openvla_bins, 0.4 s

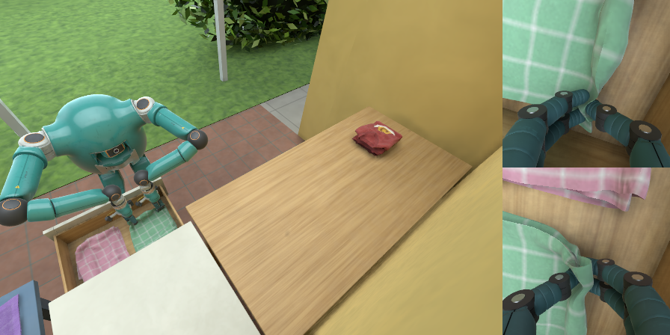R -590 270 1177, 2 69 73, -78 -44 44, 0, tips 0 -13 144, 12 1 145, -12 3 145. L -485 208 1229, 1 69 72, -79 -44 43, 0, tips 0 7 145, 12 -5 147, -12 -7 146. Base. Camera 1763, 2 -65 -76

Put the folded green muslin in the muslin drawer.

127 128 129 128 128 128 8 128 113 134 128 146 133 128 146 133 127 128 130 128 127 127 0 128 148 136 128 108 134 128 112 133 128 128 128
